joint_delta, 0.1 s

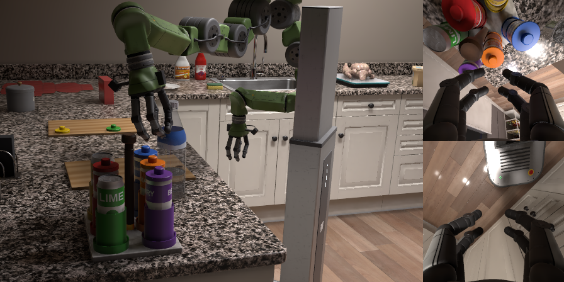R joints 1 -28 -4 122 145 108 62, 246 -199 809, 0 0 -100, 12 99 0, 40, tips 18 -28 147, 18 28 146, -18 28 146, -18 -28 146. L joints 84 67 19 19 36 -136 57, 77 820 1163, -25 -3 -97, 8 -100 1, 30, tips 18 23 146, 18 -23 146, -18 -16 144, -18 17 145. Torso joints 824. Base. Camera -506 1880 1471, 37 -89 -26, -92 -40 3

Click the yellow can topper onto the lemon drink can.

R501502497500501499499501t500500500i500500500m500500500r500500500 L486492615446565409518504t500502501i500498500m500493502r500507502 B500500500
